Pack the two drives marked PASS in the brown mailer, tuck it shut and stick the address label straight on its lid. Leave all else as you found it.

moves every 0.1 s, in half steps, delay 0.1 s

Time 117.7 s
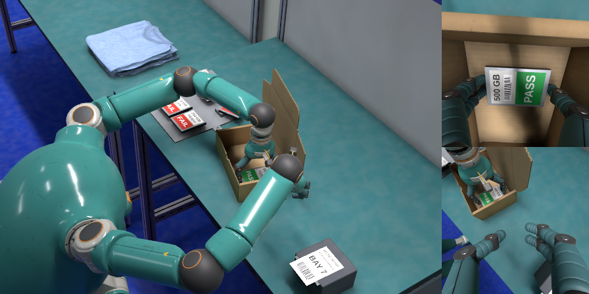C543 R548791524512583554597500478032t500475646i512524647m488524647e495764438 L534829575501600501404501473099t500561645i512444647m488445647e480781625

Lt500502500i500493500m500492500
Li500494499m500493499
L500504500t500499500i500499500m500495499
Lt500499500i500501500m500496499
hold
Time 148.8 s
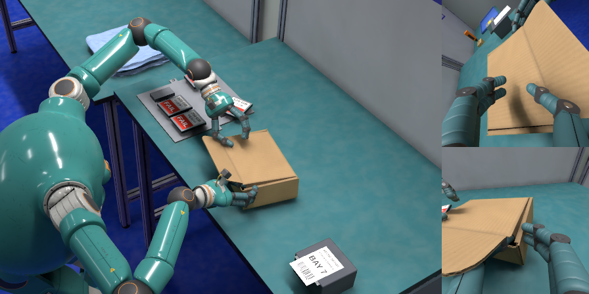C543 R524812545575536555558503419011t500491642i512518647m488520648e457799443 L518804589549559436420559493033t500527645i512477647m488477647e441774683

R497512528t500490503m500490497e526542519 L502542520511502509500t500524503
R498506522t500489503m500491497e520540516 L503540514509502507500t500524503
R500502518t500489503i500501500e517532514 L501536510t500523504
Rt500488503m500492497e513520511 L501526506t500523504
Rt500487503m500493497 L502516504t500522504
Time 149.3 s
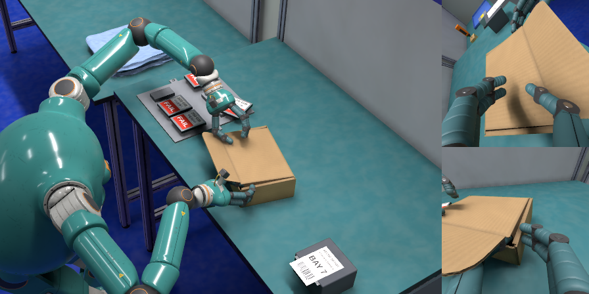C543 R524815548576536555558503419011t500488643i512515646m488516647e461807445 L518806592546564438417556497031t500525644i512477647m488477647e441774683

Rt500487503i500501500 L504506502t500522504
Rt500487504 L504496500t500527502i500494500m500494500
Rm500496498 L508482501t500525501
Rt500489503m500498499 L514470501
R502500504m500503501 L518460502t500512499e505482486
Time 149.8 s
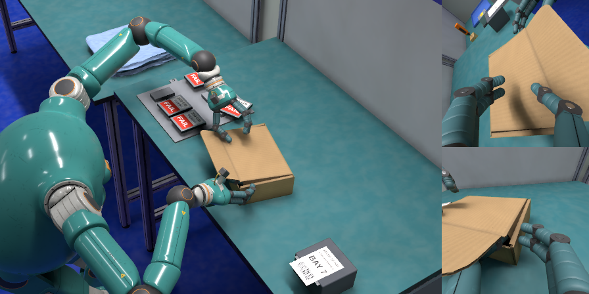C543 R523815550575535555558503419018t500479646i512517646m488511644e462808446 L519802594545566440417555498049t500539647i512473647m488473647e441773683

Rt500497500m500506502 L518454502t500502499
Rt500501500 L516458504t500489499
Rt500503500 L512472503t500482499
Rt500504500m500502501 L506484501t500483499
Rt500504499 L502494500
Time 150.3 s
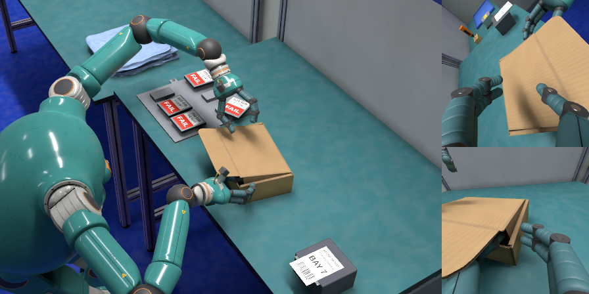C543 R524815550576535555558503419024t500475647i512517646m488516646e462808446 L523792595545566440416555498050t500538646i512471647m488471647e443769679

Rt500505499 L502498500
Rt500505498
Rt500505498 Lt500499500
Rt500504499
Rt500504499
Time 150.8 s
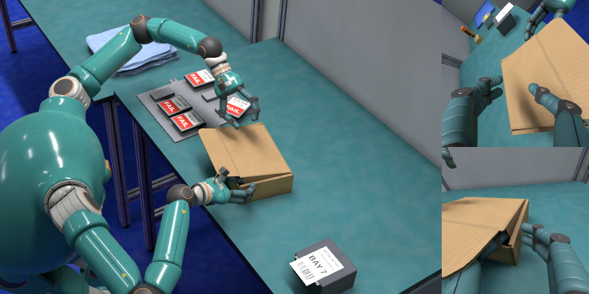C543 R524815550576535555558503419019t500481646i512517646m488517647e462808446 L523792595545566439417555498042t500530646i512471647m488471647e443769679

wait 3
R500504500t500504499 L485502488496498500500
R500506500 L464502474492494501500
R500508500 L438504456484492500500
R500510500 L419504444478490502500
L410504437476488502500e467472513
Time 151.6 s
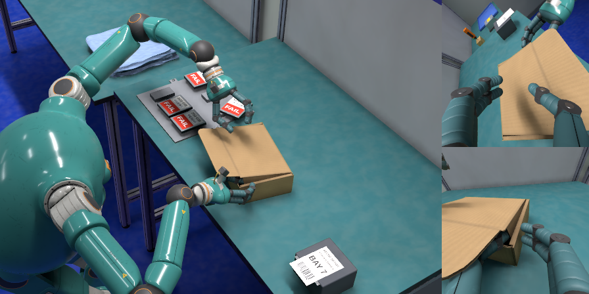C543 R523815551576535555558503419017t500483645i512517646m488517647e462809447 L514792588548560436417554489042t500530646i512471647m488471647e439768683

L412504437478488502500
Rt500501500 L427520448482490496500
L447538465491494489500
L466550480500498482500
L485552490504500480500
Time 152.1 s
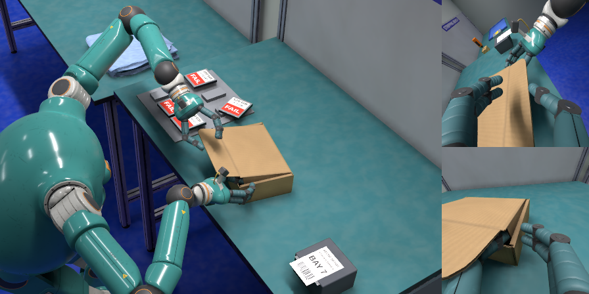C543 R523815551576535555558503419017t500483645i512517646m488517647e463809447 L495798575556548433421557475042t500530646i512471647m488471647e436765683

Rt500501500 L508540501504500484500
L529526509
L541514512500500496500
L543506512500500500500
Rt500500499 L535484512500500504500
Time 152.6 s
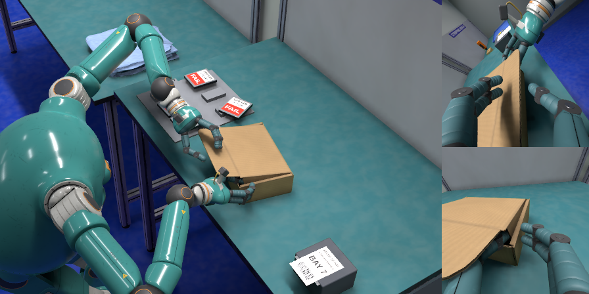C543 R523815551576535555558503419017t500483645i512517646m488517647e463809447 L499805576561544434427564476042t500530646i512471647m488471647e439771684

L523462508499500506500e487458489
L518450506497500508500e483454490
L518446506497500510500e485458488
Rt500500501 L521448506497500512500e489468489
L523448506497498514500e495478489
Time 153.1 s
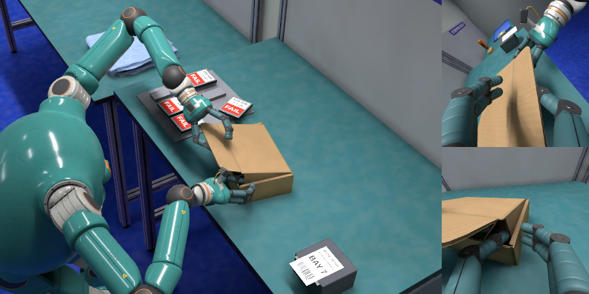C543 R524815551576535555558503418017t500482645i512517646m488517647e463809447 L505796578558546433423559475042t500530646i512471647m488471647e436763682

L525452507494498516500e503492492
L527452507494500516500t500499500e511502493
L531456509494500516500e515506491
L533456509494500516500e517506488
L535458512494500516500e522506484
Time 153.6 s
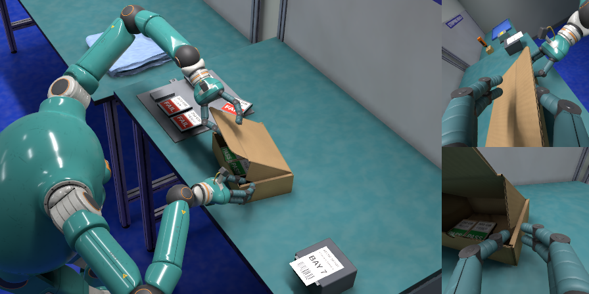C543 R524815551576535555558503418018t500482646i512517646m488517647e463809447 L513782580551551431416546472042t500530646i512471647m488471647e438761679

L533462509494500516500e522504482
L512466503497500510500
L486468495499500506500
L473466491498500504500
L477468490
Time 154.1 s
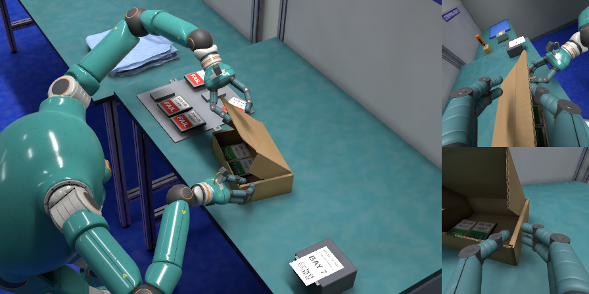C543 R523815551576535555558503418018t500482646i512517646m488517647e462809447 L515772581545554429412537471041t500530646i512471647m488471647e440759676

L503468494500500502500
Rt500499500 L528468499500500504500
L546484501
L548504501498500504500
L542520502497500506500
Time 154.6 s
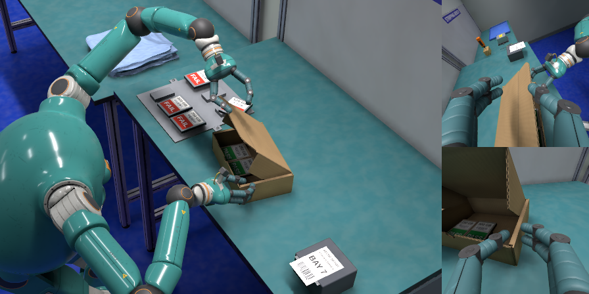C543 R524815550576535555558503418018t500482646i512517646m488517647e463809447 L519765580544554428411534471041t500530646i512471647m488471647e444759671

L532528503
L522524502500500502500
L512514499
hold
hold
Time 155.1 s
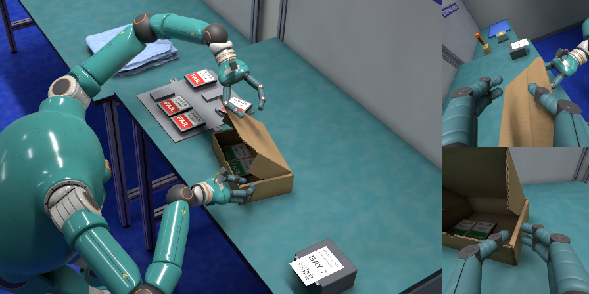C543 R524815551576535555558503418018t500482645i512517646m488517647e462809447 L525770581542555428410531471041t500530646i512471647m488471647e448762669

hold
L484494498508496503500t500508500i500492500m500492500e486474497
L462486494515494508500t500517500i500484500m500484500e477456492
L439478490523492510500t500518500i500482500m500482500e469442485
L423480488531492513500
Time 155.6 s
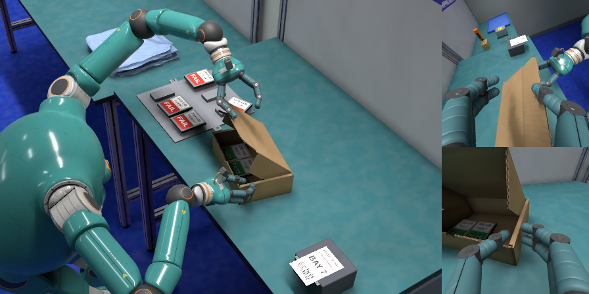C543 R524815551576535555558503418018t500482645i512517646m488517647e463809447 L518768579542563435409530470067t500543646i512459647m488459647e444754668

L415488487537490514500
L415504487537490516500e483458472
L419520490537490516500e501482474
L422534492535490516500e513494475
L434546495535490514500e517496470
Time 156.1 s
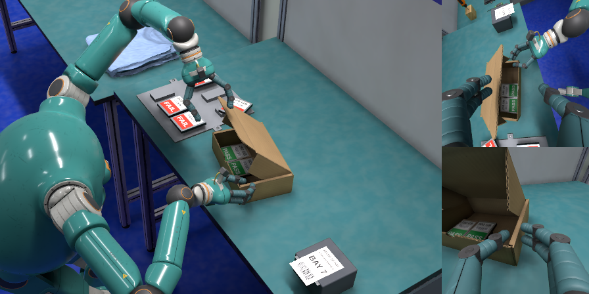C543 R524815551576535555558503418018t500482645i512517646m488517647e463809447 L498769578538584460408528471079t500548646i512452647m488453647e440745662

L452554501537490514500e522500466
L473568507537490516500e524504462
L491578513535490516500
Rt500500501 L504586517535490516500
L514586518533490513500
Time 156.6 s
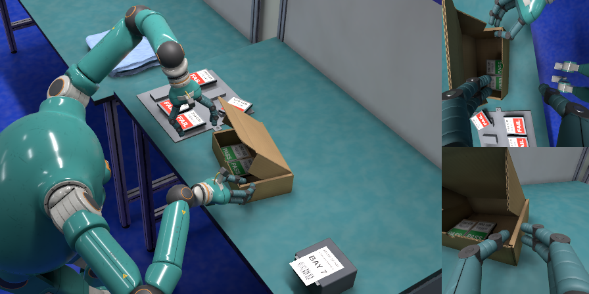C543 R524815551576535555558503418018t500482645i512517646m488517647e463809447 L489789581527596496408525470079t500548646i512452647m488453647e447746651

L530580519521492510500
L542574520509496509500
Rt500500499 L546572519501500508500e526536503
L543572514497502508500e524536502
Rt500500499 L525574507497500510500
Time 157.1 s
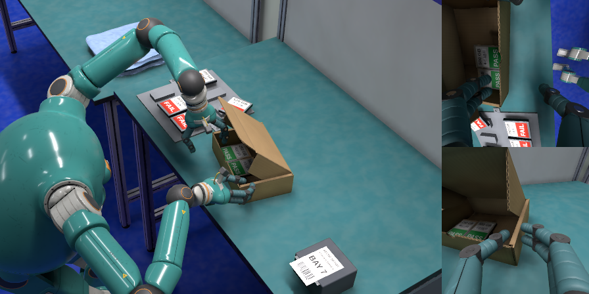C543 R524815551576535555558503418018t500482646i512517646m488517647e462809447 L497807585519598507407520470079t500548646i512452647m488453647e453753648

L510576503495500514500
L502566500495500512500
L500554500497500510500
Rt500500501 L498540498
L500528500
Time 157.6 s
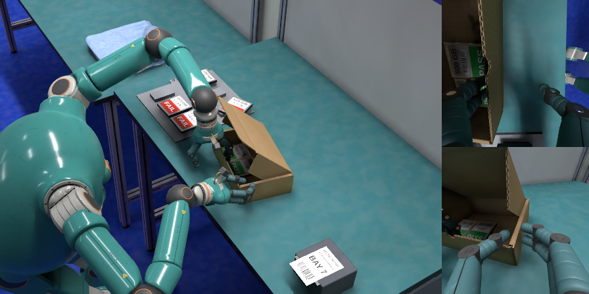C543 R524815551576535555558503418018t500482645i512517646m488517647e463809447 L499826586509600503405510469079t500548646i512452647m488452647e459764649

L500522500
L500520500
L504514496
L511512493
Rt500499500 L515510491
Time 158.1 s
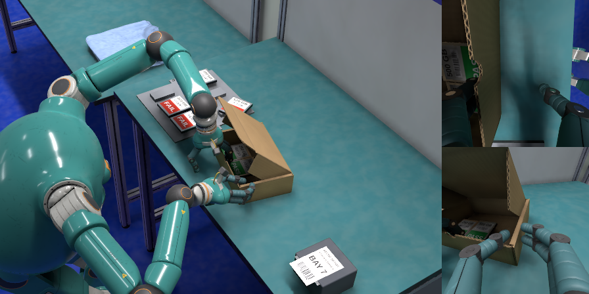C543 R523815551576535555558503418017t500483646i512517646m488517647e463809447 L500828586511599504406511469079t500548646i512452646m488452646e459765650

L515510489
L515510489
L513508491
L511500493
L505490494i500499501m500499500
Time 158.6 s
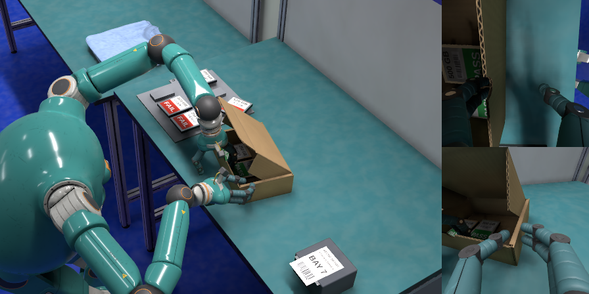C543 R524815551576535555558503418018t500482646i512517646m488517647e463809447 L503828583510599504406511469079t500548646i512452646m488452647e461766646

L500480496
L498474498e492482497
L498480500500500500500i500501500
L500488500
hold
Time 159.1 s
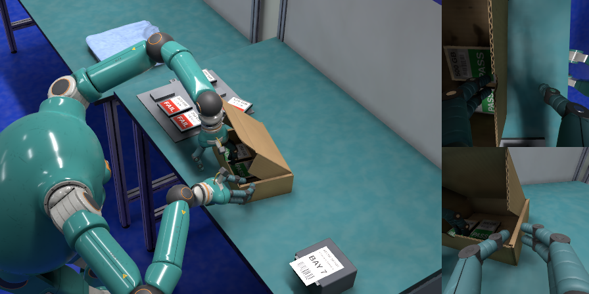C543 R524815550576535555558503418018t500482646i512517646m488517647e463809447 L503824583510599503405510469080t500548646i512452647m488452647e460764645

hold
hold
L492502517
L482504534
L478508542
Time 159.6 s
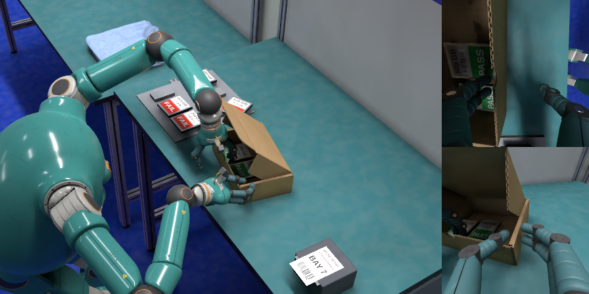C543 R524815550576535555558503418018t500482646i512517646m488517647e463809447 L502824585510599504405510469080t500548646i512452647m488452647e460763646

L478512540500500502500
L485516527
L495520512
L498522504
L500520502
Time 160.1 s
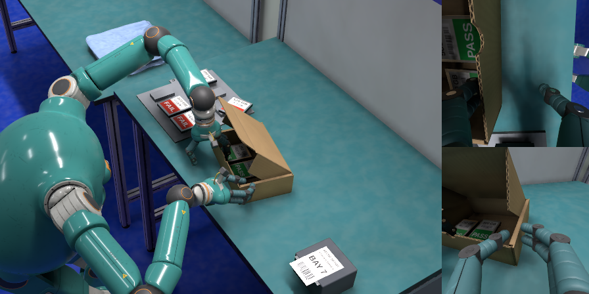C543 R524815551576535555558503418018t500482646i512517646m488517647e462809447 L497828592509600503405510469080t500549646i512452647m488452647e457765655

L504512498
L511512495m500501500
L515510493
L515510491
L515510491
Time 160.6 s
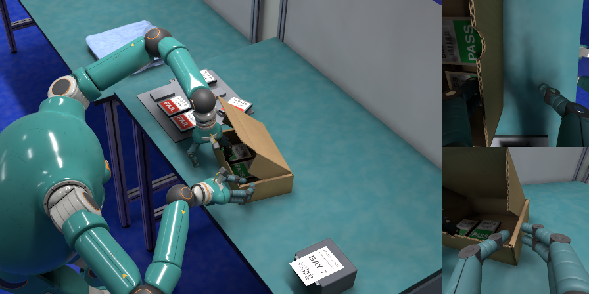C543 R523815551576535555558503418018t500482645i512517646m488517647e463809447 L499828591510599504406511469079t500548646i512453646m488452646e458765654

L515508491
L509498491
L505486492i500499501
L501470494500500500500
L496458496500500496500e488472497
